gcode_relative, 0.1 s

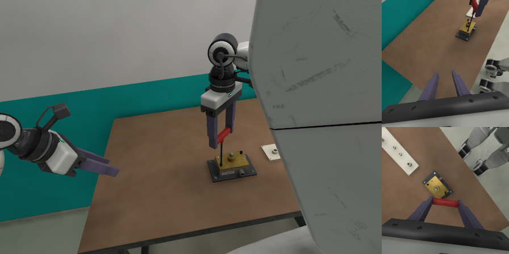R 513 -38 184, 1 0 -100, -58 81 -1, 77. L 496 299 181, 30 -45 -85, -83 -56 0, 42. Base. Camera 76 136 586, 78 -15 -61, -24 -97 -8

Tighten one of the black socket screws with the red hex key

T1 G91 G1 X0.0 Y0.0 Z0.0 A0.1 B-0.1 C-12.9 S66.9
